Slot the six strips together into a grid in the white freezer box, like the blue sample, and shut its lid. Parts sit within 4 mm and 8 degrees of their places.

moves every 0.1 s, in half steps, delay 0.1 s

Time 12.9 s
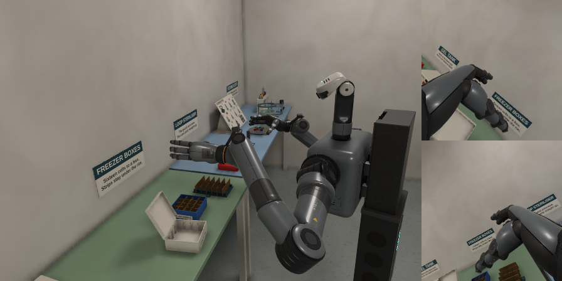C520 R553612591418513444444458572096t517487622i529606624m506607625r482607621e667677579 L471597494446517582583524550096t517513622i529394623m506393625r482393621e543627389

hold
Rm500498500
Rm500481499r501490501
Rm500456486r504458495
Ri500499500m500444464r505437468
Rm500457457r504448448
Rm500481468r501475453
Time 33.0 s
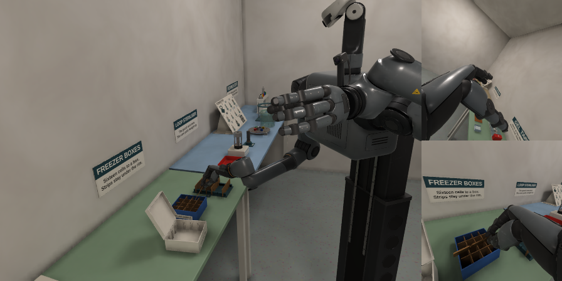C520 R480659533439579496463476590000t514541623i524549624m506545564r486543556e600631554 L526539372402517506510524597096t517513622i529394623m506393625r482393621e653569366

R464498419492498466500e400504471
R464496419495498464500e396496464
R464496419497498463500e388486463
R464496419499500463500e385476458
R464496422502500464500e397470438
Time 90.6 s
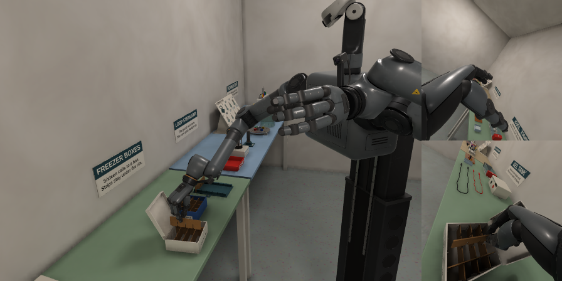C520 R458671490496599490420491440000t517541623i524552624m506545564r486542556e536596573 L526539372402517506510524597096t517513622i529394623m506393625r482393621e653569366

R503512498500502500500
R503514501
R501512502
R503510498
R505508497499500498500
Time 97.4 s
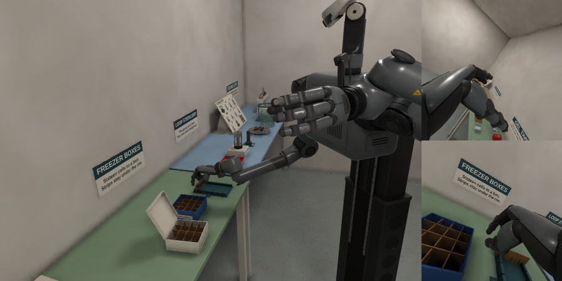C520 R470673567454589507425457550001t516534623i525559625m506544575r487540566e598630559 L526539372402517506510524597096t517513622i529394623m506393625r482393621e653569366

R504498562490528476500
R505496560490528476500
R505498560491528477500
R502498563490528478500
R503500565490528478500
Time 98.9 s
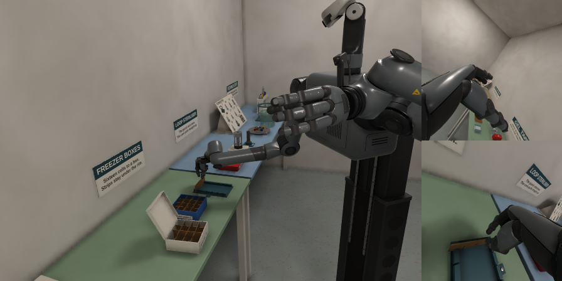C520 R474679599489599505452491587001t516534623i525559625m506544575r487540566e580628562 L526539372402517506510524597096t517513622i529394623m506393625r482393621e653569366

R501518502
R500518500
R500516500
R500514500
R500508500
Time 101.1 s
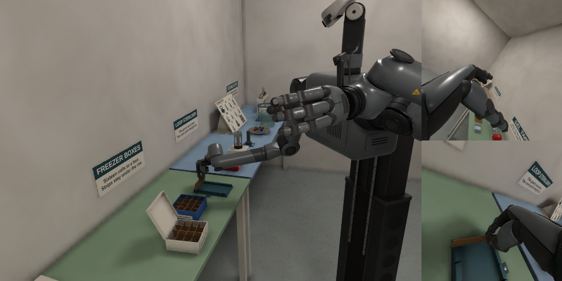C520 R474682600489599505451491587000t516540622i524551624m506544570r487540561e581628563 L526539372402517506510524597096t517513622i529394623m506393625r482393621e653569366

R500452500
R501456502m500500497r500501498
R500474500
hold
Rm500501498r500501499
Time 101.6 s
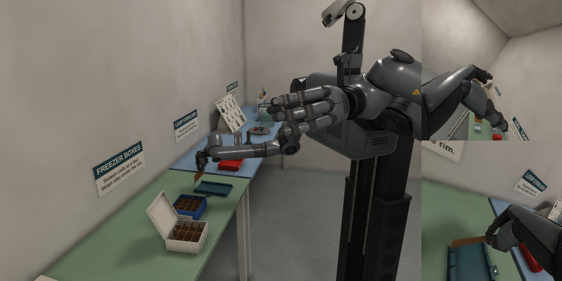C520 R474671600489599505452491587000t516540622i524551624m506544566r487541558e581628564 L526539372402517506510524597096t517513622i529394623m506393625r482393621e653569366

hold
R499498498
R498488489
R498478476499498503500
R497474455501492506500e514502496
R498476441506484510500
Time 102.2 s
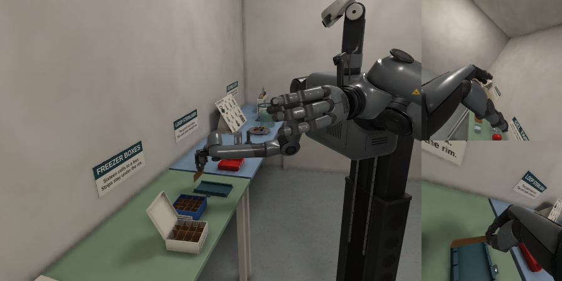C520 R474667596488599504450490586000t516540622i524551624m506545564r487542557e582628563 L526539372402517506510524597096t517513622i529394623m506393625r482393621e653569366

R497484435509478516500
R497494435509474520500
R498498437509472520500
R498500437509472520500
R498500437510474522500e537498499
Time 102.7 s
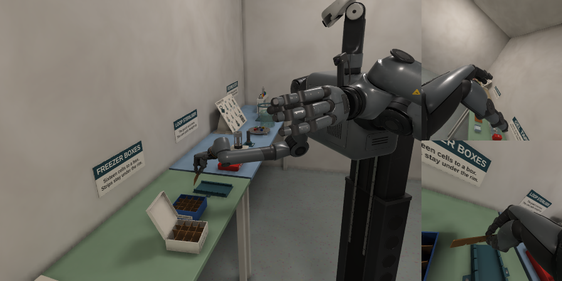C520 R472664580473596508436475573000t516540622i524551624m506545564r487542557e591629561 L526539372402517506510524597096t517513622i529394623m506393625r482393621e653569366

R498498437510474522500
R498498437510472522500
R498498437510472522500
R498498437509472523500
R498498437509472523500e519502489
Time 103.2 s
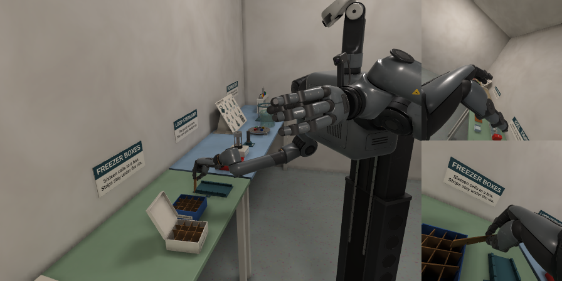C520 R471663562452587508427455551000t516540622i524551624m506545564r487542557e600629560 L526539372402517506510524597096t517513622i529394623m506393625r482393621e653568366

R497496435509474523500e515502489
R497496435509474523500e508500493
R494496430510470517500
R493498425509468511500
R493494425510468501500
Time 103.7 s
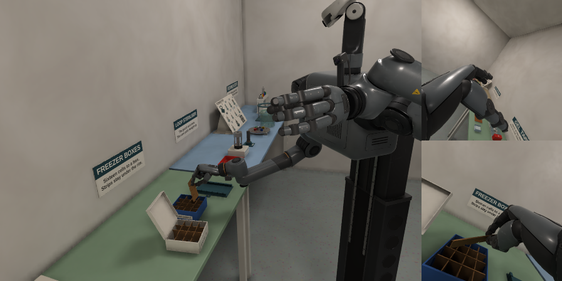C520 R469662540434575499427436524000t516540622i524551624m506545564r487542557e602629559 L526539372402517506510524597096t517513622i529394623m506393625r482393621e653568366

R490492427510470490500
R489490430509470483500t504512496r500501499
R490492432510470481500
R492500435510472478500
R492504438512474477500
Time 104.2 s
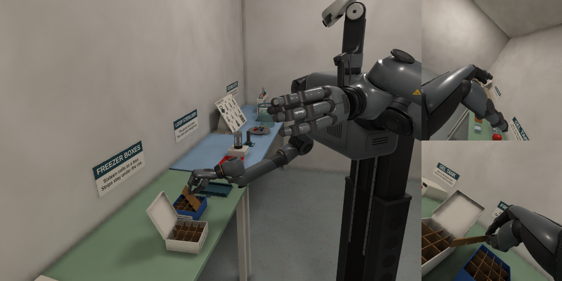C520 R466661520445583489417444496000t517540622i524551624m506545564r486543556e589626569 L526539371402517506510524597096t517513622i529394623m506393625r482393621e653569366

R492502438512474477500
R492502435510472478500
R493502432510472478500
R492502435510472478500
R492504438510472478500
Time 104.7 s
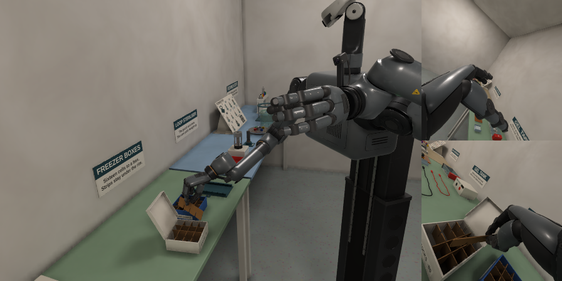C520 R465662504464593487412462471000t517540622i524551624m506545564r486543556e569617577 L526539372402517506510524597096t517513622i529394623m506393625r482393621e653568366

R492506438510472478500
R491506436510472478500
R489510437509474479500e417456469
R480518449507478484500
R471524466505482488500
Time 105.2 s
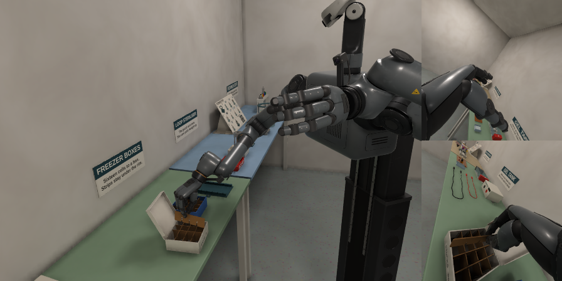C520 R462665485489599491419485444000t517540622i524551624m506545564r486543556e541604571 L526539372402517506510524597096t517513622i529394623m506393625r482393621e653568366

R472526484
R477520500
R488512503500500500500
hold
hold
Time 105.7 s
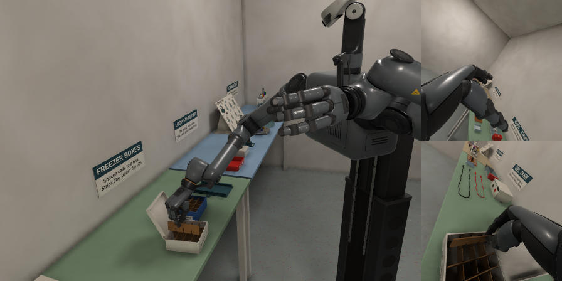C520 R456670482493599492422490439000t517540622i524551624m506545564r486543556e537603566 L526539372402517506510524597096t517513622i529394623m506393625r482393621e653568366

hold
R500506500
R501514502498498501500
R501516502
R501512502
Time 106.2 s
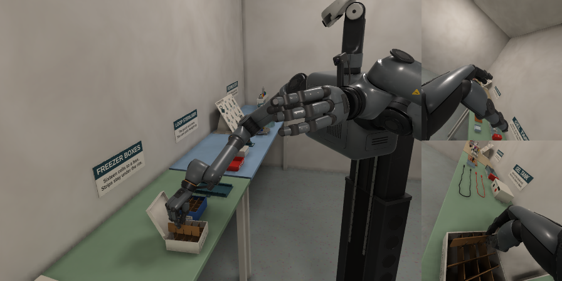C520 R456672483493599491422489438000t517540622i524551624m506545564r486543556e537603566 L526539372402517506510524597096t517513622i529394623m506393625r482393621e653568366

R503508498
R503506498
R502506499499500498500
R498508501500500496500
R497508502499500494500
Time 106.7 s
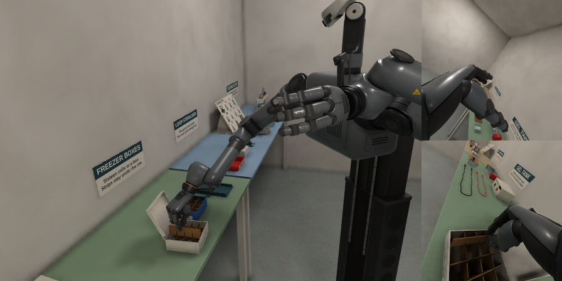C520 R457675482494599491422490438000t517540622i524551624m506545564r486543556e538605565 L526539372402517506510524597096t517513622i529394623m506393625r482393621e653568366

R497510502499500494500
R497512502
R497510499499500498500
R500506500499500498500
R500502500
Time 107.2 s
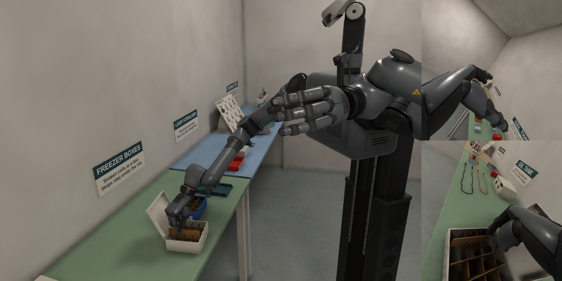C520 R456678482498599490422492438000t517540622i524551624m506545564r486543556e536604563 L526539372402517506510524597096t517513622i529394623m506393625r482393621e653568366

hold
hold
R500504500
R500510500499500498500
R500518500
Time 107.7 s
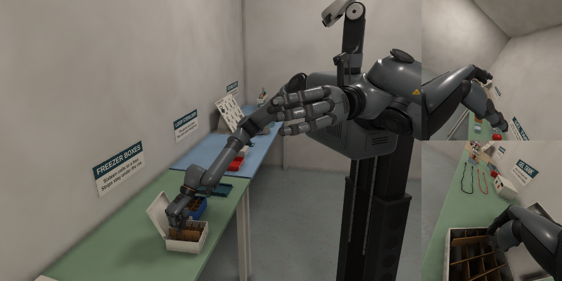C520 R456678482498599490422492438000t517540622i524551624m506545564r486543556e536604563 L526539372402517506510524597096t517513622i529394623m506393625r482393621e653568366

R500520500
R500522500
R500522500
R500520500
R500516500
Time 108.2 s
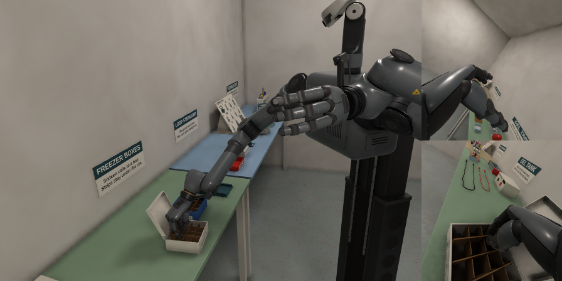C520 R456684482499599489422493438000t517540622i524551624m506545564r486543556e536606560 L526539372402517506510524597096t517513622i529394623m506393625r482393621e653568366

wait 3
Rt503509497i499492497
Rt501503499i500497499
Rt500499500i500501500
Rt500499500i500501500
Rt500498500i500502500
Rt500498500i500502500
Rt500497500i500502500
hold
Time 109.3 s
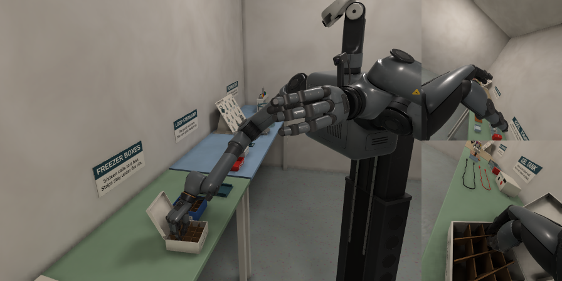C520 R456686482499599489422493438000t516537623i524554624m506545564r486543556e536606559 L526539372402517506510524597096t517513622i529394623m506393625r482393621e653568366

Ri500503500m500499504r500499504
Ri500503500m500500506r500497506
Rt500499501m500500506r500498507
Ri500502501m500500506r500499506
R500496500t500499501m500500505r500500504
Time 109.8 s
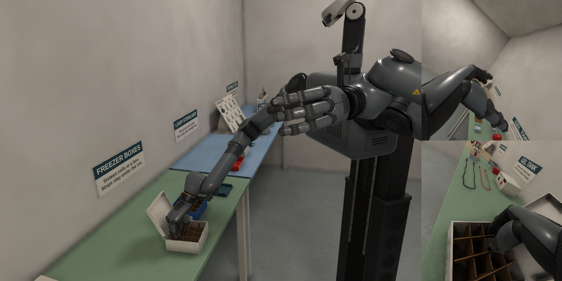C520 R456686482499599489422493438000t516535623i524558625m506544570r487540563e536606559 L526539372402517506510524597096t517513622i529394623m506393625r482393621e653568366

R500484500t501499500i500501500m500499504r500500503
R501470502
R503454501m500500501
R504444500499504503500
R498448501494514510500
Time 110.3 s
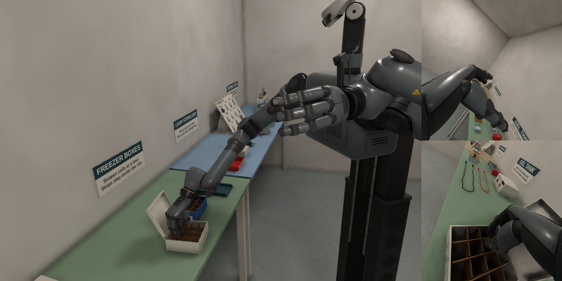C520 R457679482499599489422493438001t517534623i525559625m506544574r487540566e536604562 L526539372402517506510524597096t517513622i529394623m506393625r482393621e653568366

R492458502490522515500
R489464502488526516500
R488468503489526518500e539540496
R486472504488528519500e541540488
R486470504488528519500e545544478
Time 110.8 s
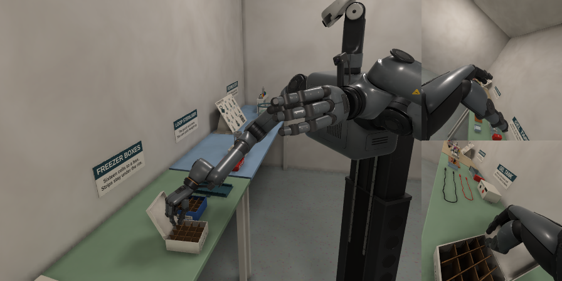C520 R454667483483597483413478456002t517534623i525559625m506544575r487540566e545611565 L526539372402517506510524597096t517513622i529394623m506393625r482393621e653569366

R488470503489528518500e546544471
R488470503489528518500e543540466
R488470503489528520500e540536461
R488472503489528520500
R486472504489528518500
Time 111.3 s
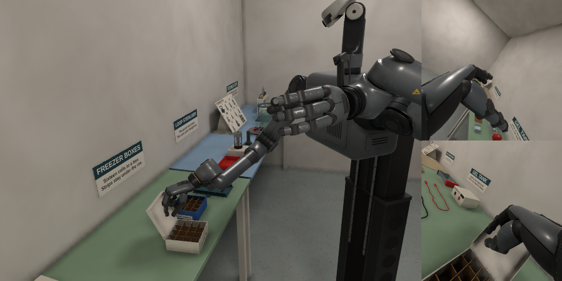C520 R449658484462590480411458483002t517534623i525559625m506544575r487540566e556622557 L526539372402517506510524597096t517513622i529394623m506393625r482393621e653568366

R485472502489526518500
R488472500489526518500
R489476502489524518500
R489478502492520514500
R493484500494516510500
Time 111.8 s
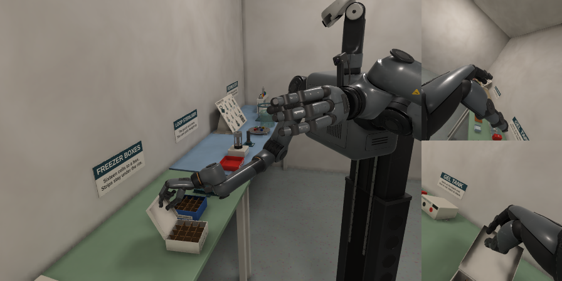C520 R445650484443580484418443510002t517534623i525559625m506544575r487540566e563628546 L526539372402517506510524597096t517513622i529394623m506393625r482393621e653569366

R495488499495510507500
R496494500498506504500
R498496501
hold
hold
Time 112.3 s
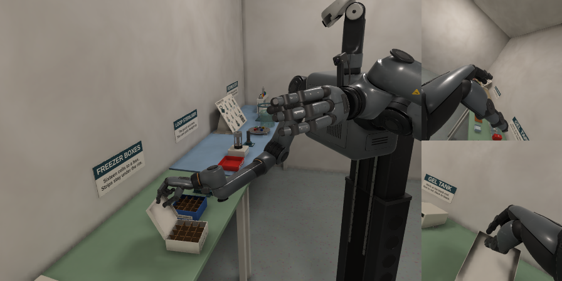C520 R444647484437576486423440519002t517534623i525559625m506544575r487540566e563628542 L526539372402517506510524597096t517513622i529394623m506393625r482393621e653569366

hold
Rt504501500i500505501m500500501
Rt527513497i502526502m500499515r500499507
Rt545530485i505555493m500529545r500509533
Rt545545469i507570477m500581543r497550552
Rt522552458i506555473m500601514r492593531
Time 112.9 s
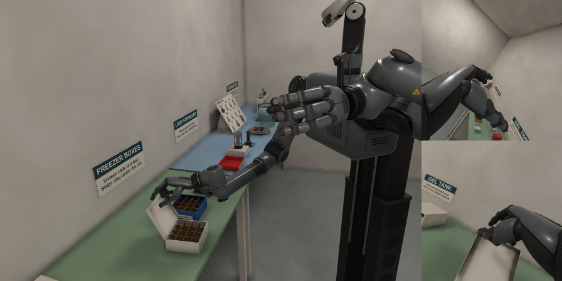C520 R444647485437576486423440519008t553551617i528598625m506554608r487541588e563628542 L526539372402517506510524597096t517513622i529394623m506393625r482393621e653569366

Rt497543464i503528481m500578486r491594497
Rt489526480i501509491r494559477
Rt492509494i500499500m500509493r498519486
Ri498484509m500492505r500502498
Rt503497502i496462512m500468513r502481512
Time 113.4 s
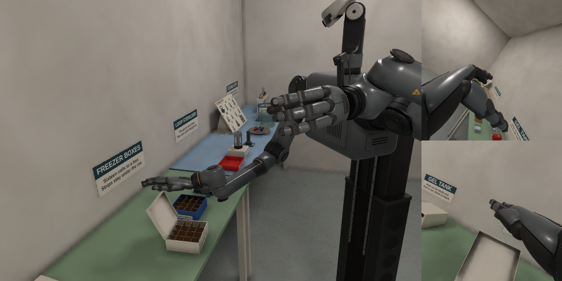C520 R444647485437576486423440519025t561601576i533637602m506648607r478642599e563628542 L526539372402517506510524597096t517513622i529394623m506393625r482393621e653569366

Rt505495503i495453504m500448508r504456514
Rt505495503i496461495m500450497r505447504
Ri498480494m500471493r504457494
Ri499493496
Ri500497498m500496498
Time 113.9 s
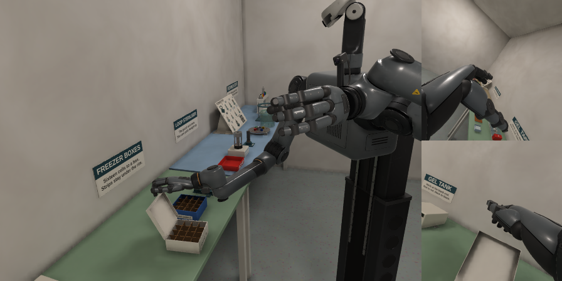C520 R444647485437576486423440519000t566595579i527583607m506588613r484583607e563628542 L526539372402517506510524597096t517513622i529394623m506393625r482393621e653569366

hold
R494504501
R481510504498500501500
R465520507497500502500
R450528510497500502500
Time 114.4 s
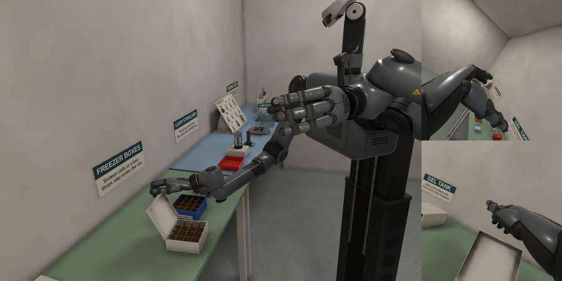C520 R441649485437576486423439520000t567595580i527581605m506585611r484579606e561628542 L526539372402517506510524597096t517513622i529394623m506393625r482393621e653569366

R452536509497500502500
R466544506
R489544502
R512538497
R538522494502500499500
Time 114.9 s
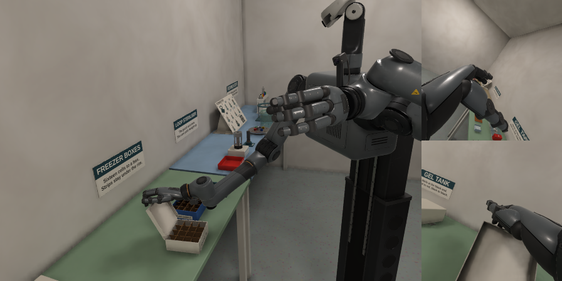C520 R433661486436575484424439521000t567595580i527582605m506585611r484579606e554624539 L525539372402517506510524597096t517513622i529394623m506393625r482393621e653569366

R561498490505500497500
R575482486508500498500
R584486486508500498500e563522517
R585498487510500497500e551516524
R584512488511500496500e545510525
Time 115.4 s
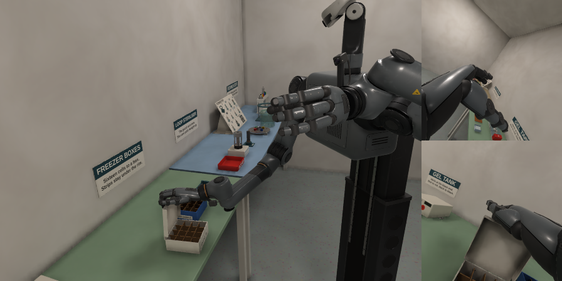C520 R452659483437577489422439517000t567595580i527581605m506585611r484579606e566629542 L526539372402517506510524597096t517513622i529394623m506393625r482393621e653569366

R579526489510498497500e538506522
R576536488510498497500e537506516
R570548489510500497500
R561558490511500496500
R552566493511500496500
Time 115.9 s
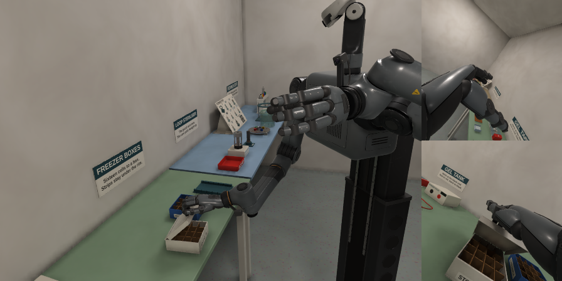C520 R473669480440580496420440511000t567595580i527581605m506585611r484579606e578632547 L526539372402517506510524597096t517513622i529394623m506393625r482393621e653569366

R540568497510500497500
R530564499508500498500
R518552499505500497500
R509538499503500498500
R503524501503500498500
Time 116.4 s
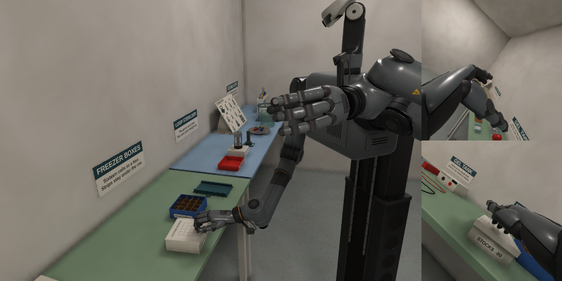C520 R482686480442581503419442506000t567595580i527581605m506585611r484579606e580632545 L526539372402517506510524597096t517513622i529394623m506393625r482393621e653569366

R503516501
R503514501
R501510502
hold
hold
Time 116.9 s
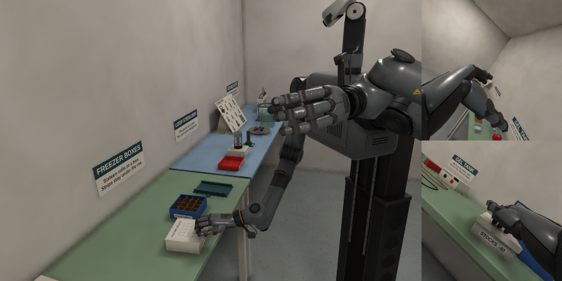C520 R482688480442581503419442505000t567595580i527581605m506586611r484580606e579632544 L526539372402516506510524597096t517513622i529394623m506393625r482393621e653568366

hold
R501494502m500497500e494498510
R501476502e498498517
R504454507
R515442514m500501500
R526434524
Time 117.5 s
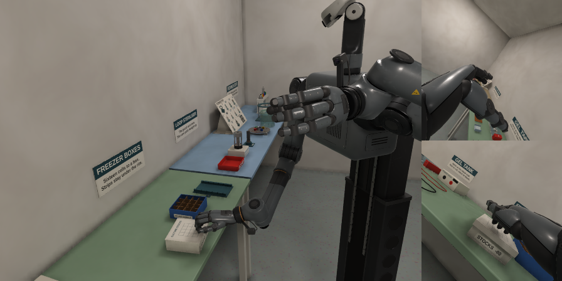C520 R483682481443582503418443505000t567595580i527581605m506584611r484579606e582632549 L525539372402517506510524597096t517513622i529394623m506393625r482393621e653569366

R532430532
R531438530
R526450524
R517464518
R512476512
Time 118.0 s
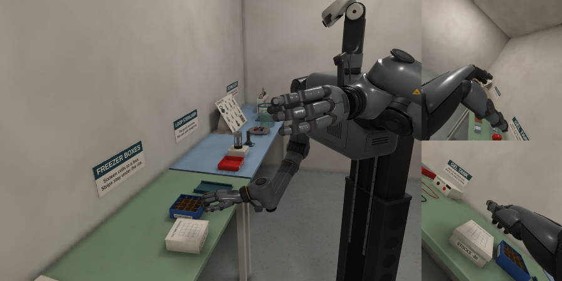C520 R491666488443582503418443505000t567595580i527581605m506585611r484579606e591631556 L526539372402517506510524597096t517513622i529394623m506393625r482393621e653569366

R506490506
R501496502
hold
hold
R500502500
